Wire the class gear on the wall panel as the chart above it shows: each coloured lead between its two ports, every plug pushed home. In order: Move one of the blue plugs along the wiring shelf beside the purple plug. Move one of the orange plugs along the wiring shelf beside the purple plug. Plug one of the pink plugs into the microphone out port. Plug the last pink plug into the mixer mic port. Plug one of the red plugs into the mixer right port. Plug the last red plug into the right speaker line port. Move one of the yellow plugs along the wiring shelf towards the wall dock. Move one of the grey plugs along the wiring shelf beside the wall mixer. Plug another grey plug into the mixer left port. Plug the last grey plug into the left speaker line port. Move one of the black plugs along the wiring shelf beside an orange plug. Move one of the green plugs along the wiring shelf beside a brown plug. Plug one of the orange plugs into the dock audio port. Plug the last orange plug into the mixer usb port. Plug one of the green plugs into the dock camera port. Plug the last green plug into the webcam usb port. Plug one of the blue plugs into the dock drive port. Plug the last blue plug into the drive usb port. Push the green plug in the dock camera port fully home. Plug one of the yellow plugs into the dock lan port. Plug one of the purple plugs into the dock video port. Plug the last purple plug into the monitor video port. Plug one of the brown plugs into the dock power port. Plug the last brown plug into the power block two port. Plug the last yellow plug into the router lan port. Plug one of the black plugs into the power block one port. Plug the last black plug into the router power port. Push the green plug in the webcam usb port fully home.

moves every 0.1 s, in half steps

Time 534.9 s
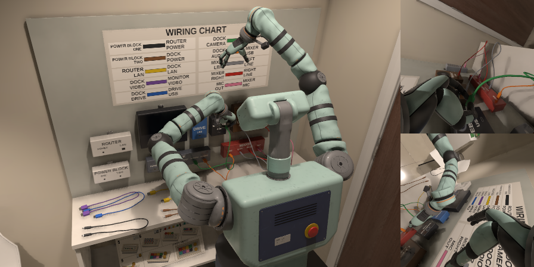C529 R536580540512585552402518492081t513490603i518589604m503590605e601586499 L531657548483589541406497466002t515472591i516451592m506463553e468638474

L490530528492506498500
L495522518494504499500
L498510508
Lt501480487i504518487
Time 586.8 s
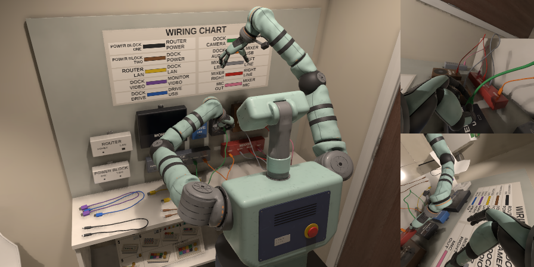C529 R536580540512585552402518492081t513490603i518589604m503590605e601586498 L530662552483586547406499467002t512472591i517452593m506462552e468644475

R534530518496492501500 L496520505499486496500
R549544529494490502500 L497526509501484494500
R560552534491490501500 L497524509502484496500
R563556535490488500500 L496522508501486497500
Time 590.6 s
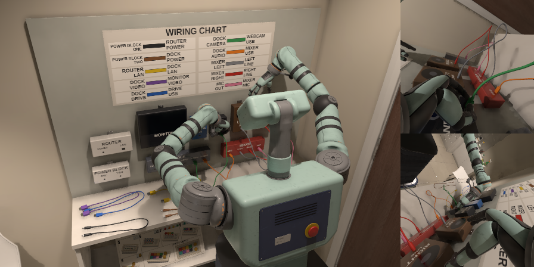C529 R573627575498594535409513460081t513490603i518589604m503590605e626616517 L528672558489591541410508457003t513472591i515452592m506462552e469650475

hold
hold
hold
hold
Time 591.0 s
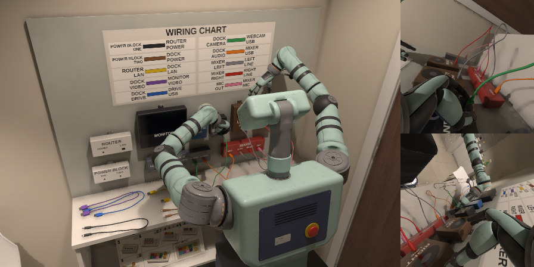C529 R573626575498594535409513460081t513490603i518589604m503590605e626616517 L528672558489591541410508457003t513473591i515452592m506462552e469650474

hold
hold
hold
hold
L499496498499502506500
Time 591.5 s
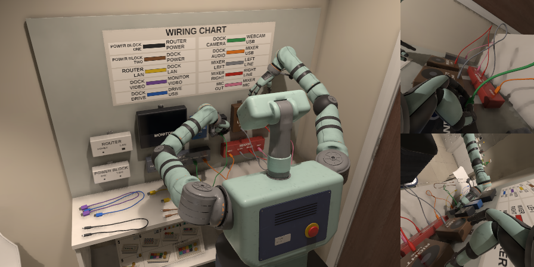C529 R573626575498594535409513460081t513490603i518589604m503590605e626616517 L528672558489591541410508457003t513472591i515452592m506462552e469650474

L499498498495504511500
L501498497495506513500
L501498497496504512500
L501496497497502507500
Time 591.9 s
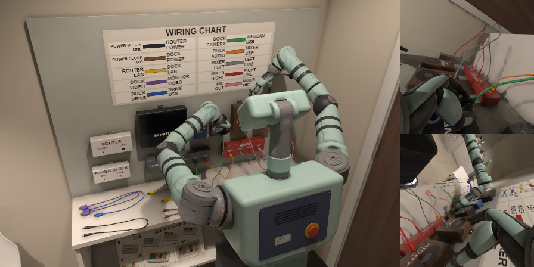C529 R573627575498594535409513460081t513490603i518589604m503590605e626616517 L528672558483591539408500460003t513473592i515452592m506462552e472647476

Lt501488494
hold
hold
hold
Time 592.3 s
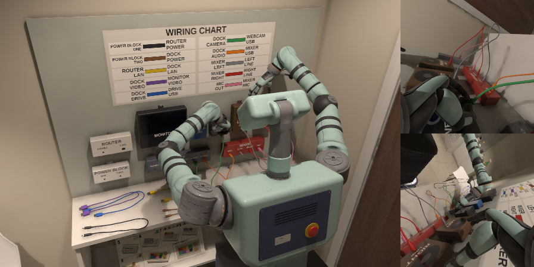C529 R573626575498594535409513460081t513490603i518589604m503590605e626616517 L528672558481591538408497460003t512472592i515452592m506462552e473647476

L499496496492496498500
L501496494483492497500
L501496497479490495500
L499496498478490496500
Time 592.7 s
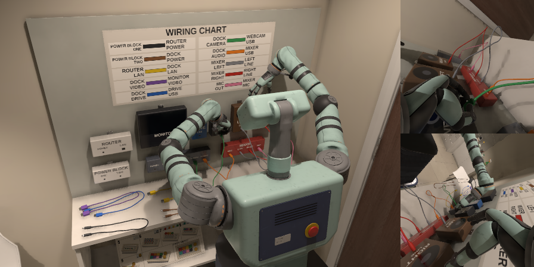C529 R573626575498594535409513460081t513490603i518589604m503590605e626616517 L528672558482595527410495456003t512472592i515452592m506462552e476645478

L499496498478490496500
L499496498482490495500
L499496498489494498500t502487493i503512493
L498496497494498499500t502488493i502511493
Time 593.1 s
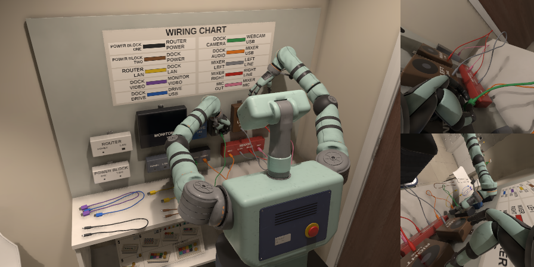C529 R573627575498594535409513460081t513490603i518589604m503590605e626616517 L528672558483598512413491452003t512472592i515452592m506462552e482642479

L498496497497498499500
hold
hold
hold
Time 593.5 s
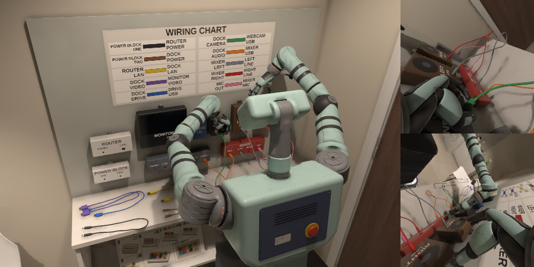C529 R573626575498594535409513460081t513490603i518589604m503590605e626616517 L528672558483598511413490451002t512472591i518453592m506462552e482641480

Li500510494
L498498497
hold
L498498497
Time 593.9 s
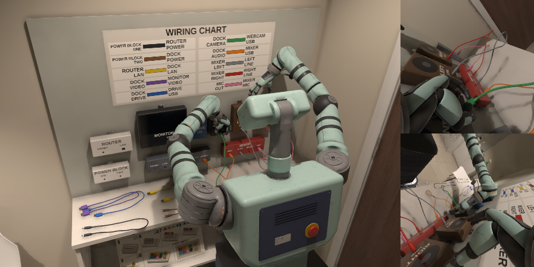C529 R573626575498594535409513460081t513490603i518589604m503590605e626616517 L528672558483598511413490451002t512472591i519452592m506462552e482641480

hold
L496496498
L497496499
L497496499
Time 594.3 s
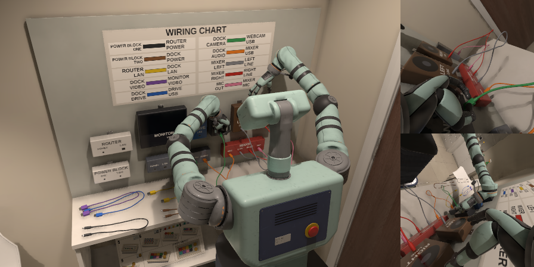C529 R573626575498594535409513460081t513490603i518589604m503590605e626616517 L527672558483598511413490451002t512471591i519452593m506462552e483641480

L497496499
L497496499t502488494i499511493
L496496501t502486492i499513491
L495496503t503484491i500515489
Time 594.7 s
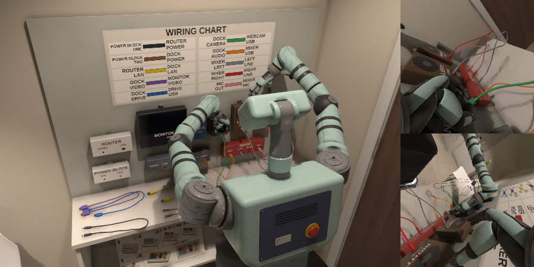C529 R573626575498594535409513460081t513490603i518589604m503590605e626616517 L527672559483598511413490451002t513472591i517452593m506462552e483641480

Lt503482489i502518487
L495496503t503480487i503519485
Lt503478486i503521483
L494498502
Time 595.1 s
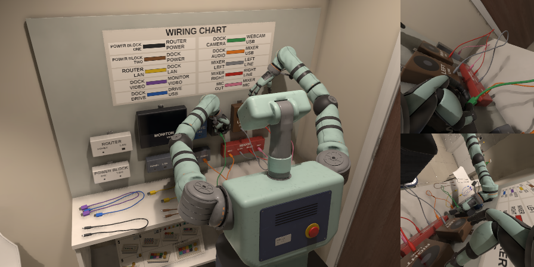C529 R573626575498594535409513460081t513490603i518589604m503590605e626616517 L527672560483598511413490451002t513472591i516452593m506462552e484641480

Lt503478485
hold
hold
hold
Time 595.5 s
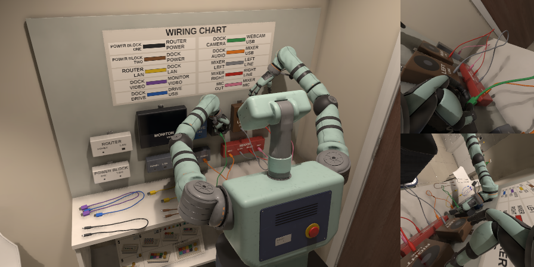C529 R573626575498594535409513460081t513490603i518589604m503590605e626616517 L527672560483598511413490451002t513472591i516452593m506462552e485641480

L496496498505502497500
L498496497513504491500
L497496495519504489500
L495494496519504489500
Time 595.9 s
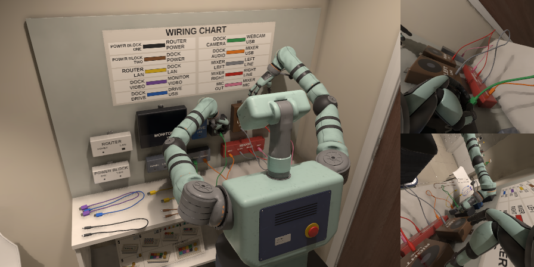C529 R573627575498594535409513460081t513490603i518589604m503590605e626616517 L527672560489597521412500453002t513472592i516452593m506462552e479644479

L496494498515502494500
L497494499513500501500
L497496499509500503500
L498496501509500503500
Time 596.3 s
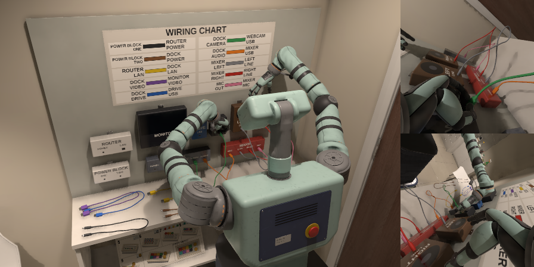C529 R573626575498594535409513460081t513490603i518589604m503590605e626616517 L527671560489595529411504454002t513472592i516452593m506462552e475647477

L497496502508500504500
L495496503
hold
L495496503
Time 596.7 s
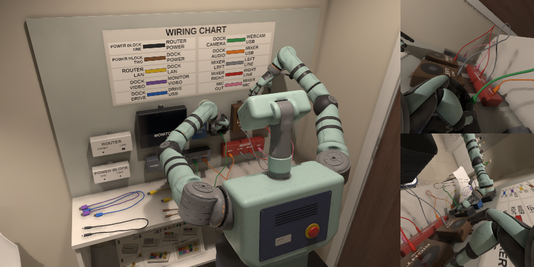C529 R573626575498594535409513460081t513490603i518589604m503590605e626616517 L527671560488594532411504454002t514472592i516453593m506462552e474647477

L495496503
hold
L495498503
hold
hold
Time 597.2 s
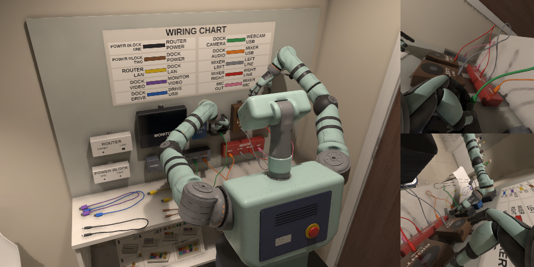C529 R573626575498594535409513460081t513490603i518589604m503590605e626616517 L527671560488594532411504454002t514472592i516453593m506462552e474647477

hold
L495498503
L493498505
L493500507
hold
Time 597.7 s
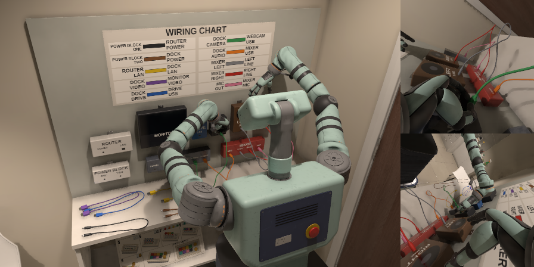C529 R573626575498594535409513460081t513490603i518589604m503590605e626616517 L527671561488594532411504454002t515472592i516453592m506462552e475647477

L493500507
L493502507
L497500502t504483489i503515489
hold
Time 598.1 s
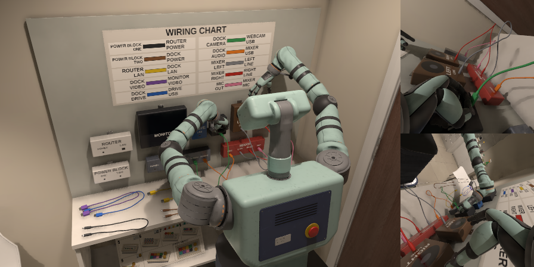C529 R573626575498594535409513460081t513490603i518589604m503590605e626616517 L526671562488594533411504454000t514465588i517459589m505463551e475647477

L494500502500498500500
Lt504481488i504516488m500500501
Lt504481487i504516487
L499498498500500500500i504517487
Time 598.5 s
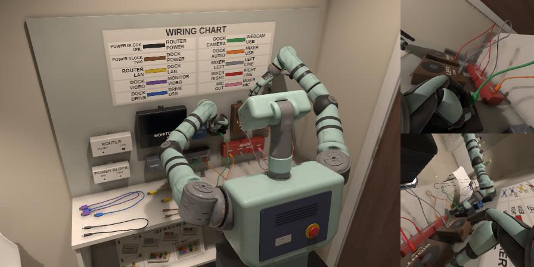C529 R573626575498594535409513460081t513490603i518589604m503590605e626616517 L526671562487594533411504454000t514465589i517459590m505463552e475647477

Li504516486
hold
Lt504483487i504514487
Lt504483486
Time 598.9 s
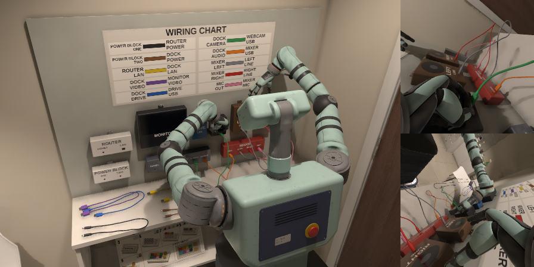C529 R573626575498594535409513460081t513490603i518589604m503590605e626616517 L526671562487593534411504455000t514465590i516459590m505463552e475647477

Lt504486488i504511489m500499499
L498498497501498502500t503489490i504509491m500499500
L499496496503498505500t501500496i501498497m500500504
L503496493505500507500t500512502i499486502m500502508
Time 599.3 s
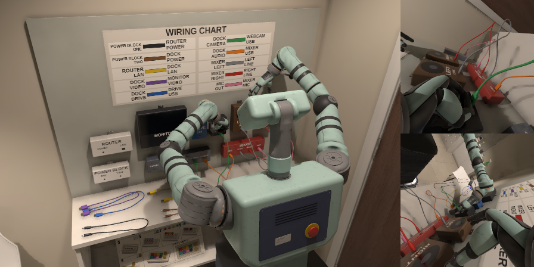C529 R573626575498594535409513460081t513490603i518589604m503590605e626616517 L526671562486593534411504454000t514465588i516459589m505462551e474647477

L503496491507500507500t500517502i499481503m500501510
L503498491507498507500t500514503i499485504m500500508
L503498491506498508500t500507501i499493502
L502500492t500501500i499499500
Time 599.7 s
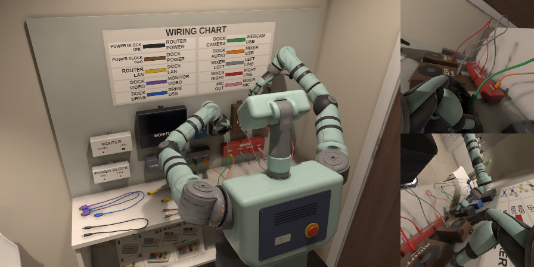C529 R573627575498594535409513460081t513490603i518589604m503590605e626616517 L527671561481590539411501454015t514479590i516441592m505464562e473647477

L499502496501500502500t500499500i499501500
L499504496i500502499
L499506496t501498500i500502500
L498504497
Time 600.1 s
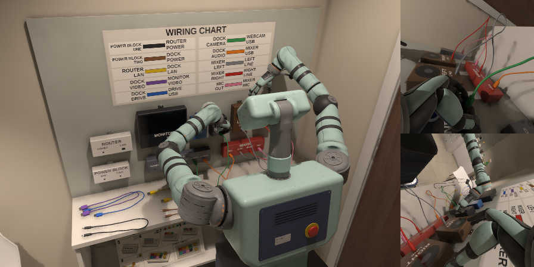C529 R573626575498594535409513460081t513490603i518589604m503590605e626616517 L527672560479589539411500454014t514479590i515442592m505463563e473647476

L498502497i500501500
L499500496i500501500
hold
Lt500499501i500501500
hold
Lt500499500
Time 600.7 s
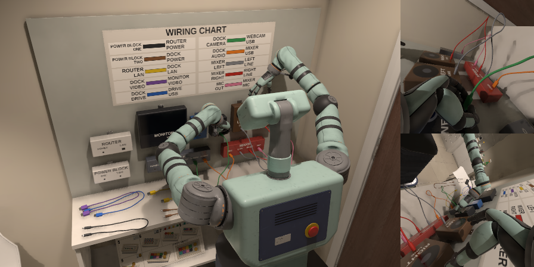C529 R573626575498594535409513460081t513490603i518589604m503590605e626616517 L527673560479589539411500454011t515477591i515444592m505463563e473648476

Lt500496500i500505500
hold
Lt500496500i500505500
Li501505500
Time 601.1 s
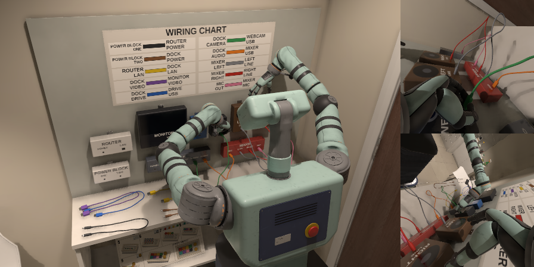C529 R573626575498594535409513460081t513490603i518589604m503590605e626616517 L527673560479589539411500454005t515473591i515449592m505463563e473648476

Li501505500
Lt500502499i500501499
Lt500495496i501507495m500500498
Lt502486491i503514490m500500497
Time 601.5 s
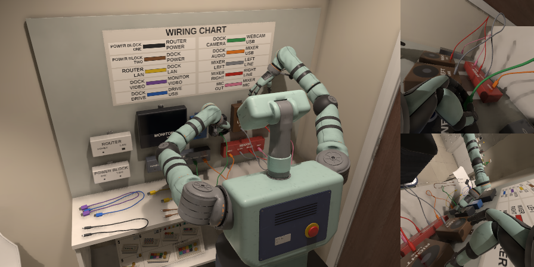C529 R573627575498594535409513460081t513490603i518589604m503590605e626616517 L527673560479589539411500454003t514473590i515452591m505463562e473648476

Lt503480488i504518487
Lt503481489m500500497
Lt503480488i504519487m500500497
hold
